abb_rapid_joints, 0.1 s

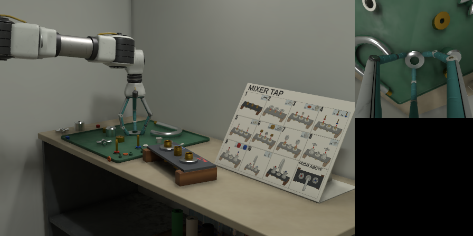R joints 82 39 -93 71 85 -79 -53, 690 -320 16, 0 0 -100, 7 100 0, 52, tips 0 -30 199, 29 17 199, -30 17 199. Torso joints 370. Base. Camera -1182 -1190 571, 91 34 -24, 35 -94 1
MoveAbsJ [81.8,39.4,-93.3,71.5,85.5,-78.6,-53.5], vmax, fine, tool0;
g_MoveTo 52.3;
Set_thumb [0.0,-29.7,198.6];
Set_index [29.1,17.1,199.2];
Set_middle [-29.5,17.1,199.1];
Set_torso [369.8];
Set_base [0.0,0.0,0.0];

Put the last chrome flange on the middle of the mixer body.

MoveAbsJ [82.9,40.4,-92.8,73.2,85.7,-80.1,-52.9], vmax, fine, tool0;
g_MoveTo 37.3;
Set_thumb [0.0,-13.6,194.9];
Set_index [8.6,5.1,193.3];
Set_middle [-7.9,4.3,193.2];
Set_base [0.1,-0.1,0.0];
